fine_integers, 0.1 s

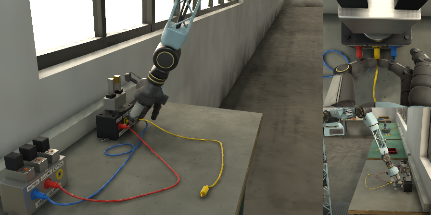R 599 -608 51, 39 -21 -90, -40 -92 4, 0, tips 0 -12 157, 30 97 175, 0 11 159, -30 98 175. Camera 499 535 514, 1 -94 -34, -100 -1 0
59873,-60759,5053,28810,-5840,6629,0,0,-1190,15714,3034,9732,17505,0,1065,15948,-3034,9759,17502

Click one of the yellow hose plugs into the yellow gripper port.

59753,-60739,4926,28801,-5845,6638,919,0,-1890,15814,3034,12332,15805,0,1665,16048,-3034,11584,16458
